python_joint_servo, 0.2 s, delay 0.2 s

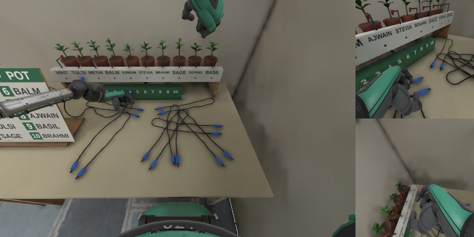R joints 121 22 -89 92 -114 103 -9, 593 -55 390, 73 28 -63, 9 -94 -32, 14, tips 17 27 106, 17 68 108, 6 43 74, -10 40 66, -21 39 60. L joints 85 59 -99 78 -50 39 160, 569 243 40, -20 -45 -87, -92 39 1, 14, tips 17 -27 106, 17 -67 107, 7 -44 74, -10 -40 66, -22 -39 60. Torso joints 243. Base. Head 0 43. Camera 137 0 490, 64 0 -77, 0 -100 0
right.servo_j([2.113, 0.392, -1.561, 1.609, -1.994, 1.802, -0.161])
right.gripper.move(0.014)
right.move_thumb(0.017, 0.027, 0.106)
right.move_index(0.017, 0.068, 0.108)
right.move_middle(0.006, 0.043, 0.074)
right.move_ring(-0.010, 0.040, 0.066)
right.move_little(-0.021, 0.039, 0.060)
left.servo_j([1.479, 1.032, -1.721, 1.355, -0.864, 0.677, 2.789])
left.gripper.move(0.014)
left.move_thumb(0.017, -0.027, 0.106)
left.move_index(0.017, -0.067, 0.107)
left.move_middle(0.007, -0.044, 0.074)
left.move_ring(-0.010, -0.040, 0.066)
left.move_little(-0.022, -0.039, 0.060)
torso.move(0.243)
base.move(0.000, 0.000, 0.000)
head.move(0.001, 0.750)

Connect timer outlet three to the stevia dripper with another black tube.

right.servo_j([2.114, 0.395, -1.560, 1.611, -1.994, 1.802, -0.161])
right.move_thumb(0.017, 0.027, 0.107)
left.servo_j([1.472, 1.038, -1.725, 1.371, -0.869, 0.655, 2.798])
left.move_index(0.018, -0.067, 0.108)
left.move_ring(-0.010, -0.040, 0.065)
left.move_little(-0.021, -0.039, 0.059)
